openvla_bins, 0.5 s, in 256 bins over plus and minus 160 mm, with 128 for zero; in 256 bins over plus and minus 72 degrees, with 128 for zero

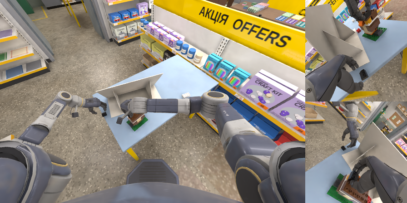R -149 76 688, -1 55 83, -73 -57 37, 25, tips 15 26 124, 24 67 125, 6 66 125, -10 42 56, -22 41 51. L -374 68 787, 0 56 83, -87 40 -27, 46, tips 15 -16 124, 23 -78 125, 6 -77 125, -10 -40 66, -21 -39 60. Base. Head 0 56. Camera 1513, 0 -56 -83

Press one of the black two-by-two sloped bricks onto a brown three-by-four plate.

128 130 130 128 128 128 28 128 128 128 128 128 128 128 128 128 128 128 128 128 128 128 128 128 128 128 128 128 123 128 128 128 128 128 128 128 128 128 128 128 128 128 128 128 128 128 128 128 128
